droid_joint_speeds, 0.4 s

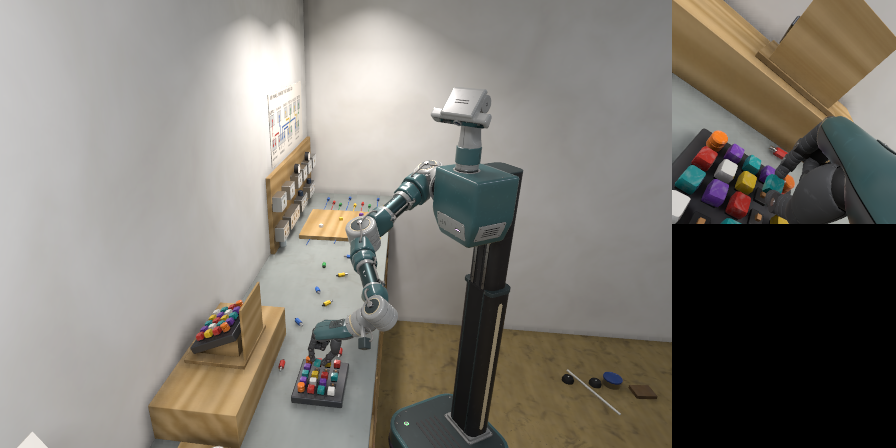R joints 69 -13 -97 58 23 -98 110, 608 147 67, 24 -18 -95, 79 -53 30, 6, tips 16 32 125, 16 60 126, 6 44 66, -10 41 59, -21 40 54. Torso joints 775. Base. Camera 956 1060 866, -37 -84 -39, -91 40 0

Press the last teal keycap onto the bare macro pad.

[-0.02, 0.04, -0.01, 0.03, -0.01, 0.05, -0.01, 1.00, 0.000, 0.000, 0.000, 0.000, 0.000, 0.000, 0.000, 0.000, 0.000, 0.000, 0.000, 0.000, 0.000, 0.000, 0.000, 0.000, 0.000, 0.000, 0.000]
